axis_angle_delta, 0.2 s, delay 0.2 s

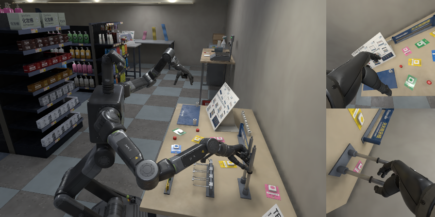R 677 -382 171, 69 -52 -50, 60 80 0, 34, tips 15 22 124, 24 71 126, 6 71 125, -10 40 66, -21 39 59. L 486 283 372, 0 0 -100, -100 0 0, 96, tips 15 12 123, 24 -105 124, 6 -106 125, -10 -40 66, -22 -39 60. Base. Camera 193 -1186 827, 9 91 -40, 99 -10 1

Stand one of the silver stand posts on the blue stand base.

right position: 0.7 -0.6 -0.5; rotation: 0.09 -0.99 -0.07 0.1; gripper: 3.1; thumb: 0.0 0.2 0.0; index: 0.0 -0.3 0.0; middle: 0.0 -0.3 0.0; ring: 0.0 0.0 0.0; little: 0.0 0.0 0.0
left position: 0.0 0.0 0.0; rotation: -1.00 -0.07 0.05 0.1; thumb: 0.0 0.0 0.0; index: -0.1 0.0 0.0; middle: 0.0 0.0 0.0; ring: 0.0 0.0 0.0; little: 0.0 0.0 0.0
